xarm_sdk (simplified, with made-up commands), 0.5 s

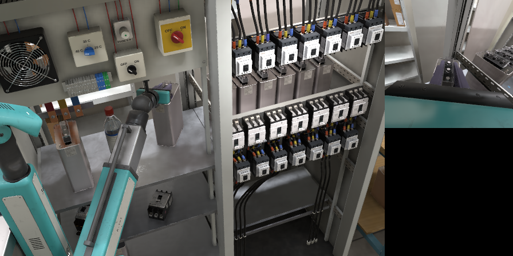R 371 794 252, 35 89 -31, 93 -37 0, 28. Camera 366 -609 1116, 6 78 -62, 99 -13 -7
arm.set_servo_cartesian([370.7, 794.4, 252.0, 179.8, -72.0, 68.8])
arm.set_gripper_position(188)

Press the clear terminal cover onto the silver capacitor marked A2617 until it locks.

arm.set_servo_cartesian([370.8, 795.2, 241.5, 180.5, -71.2, 68.0])
arm.set_gripper_position(158)
